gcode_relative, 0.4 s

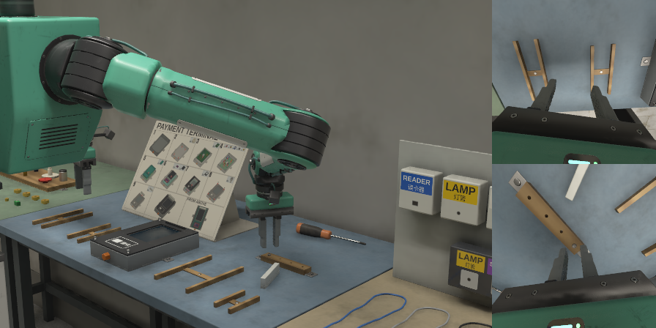R 542 -267 50, 1 0 -100, -86 50 -1, 22. L 366 287 121, 0 1 -100, -26 -97 -1, 60. Base. Camera -654 -1344 638, 70 68 -23, 70 -72 0

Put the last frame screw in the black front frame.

T1 G91 G1 X-0.1 Y1.2 Z-13.9
